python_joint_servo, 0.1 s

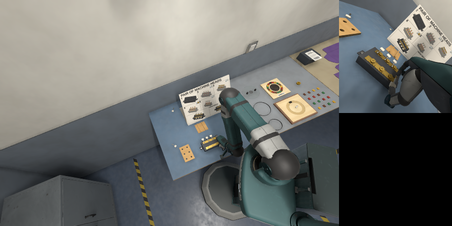R joints 53 88 132 -78 -2, 228 -203 46, 0 -4 -100, 61 -79 3, 24, tips 17 20 106, 16 74 107, 6 45 63. Torso joints 969. Base. Camera 337 203 1205, 25 -43 -87, -95 -29 -13
arm.servo_j([0.934, 1.530, 2.300, -1.364, -0.031])
arm.gripper.move(0.024)
arm.move_thumb(0.017, 0.020, 0.106)
arm.move_index(0.016, 0.074, 0.107)
arm.move_middle(0.006, 0.045, 0.063)
torso.move(0.969)
base.move(0.000, 0.000, 0.000)

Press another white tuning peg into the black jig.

arm.servo_j([0.934, 1.528, 2.300, -1.359, -0.032])
arm.gripper.move(0.009)
arm.move_thumb(0.017, 0.024, 0.105)
arm.move_index(0.017, 0.070, 0.106)
base.move(0.000, 0.000, 0.001)
